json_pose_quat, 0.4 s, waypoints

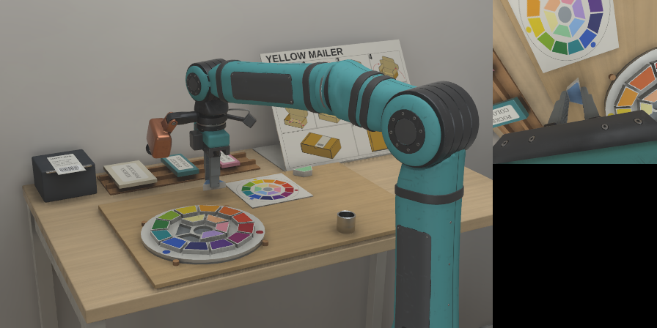R 532 339 52, 0 0 -100, -97 -26 0, 24. Camera -981 401 667, 93 -8 -36, -9 -100 0
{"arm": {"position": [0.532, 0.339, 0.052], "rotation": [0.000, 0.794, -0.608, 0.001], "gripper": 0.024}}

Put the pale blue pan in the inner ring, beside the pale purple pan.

{"arm": {"position": [0.424, 0.365, 0.073], "rotation": [-0.001, 0.632, -0.775, -0.001], "gripper": 0.000}}
